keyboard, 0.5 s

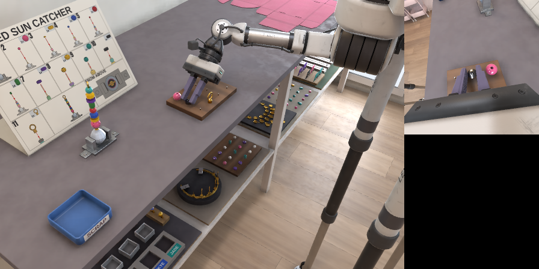R -23 658 936, -43 67 -61, -81 0 59, 21. Camera 696, 2 65 76, 100 -3 0

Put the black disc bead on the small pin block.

> f4 z13
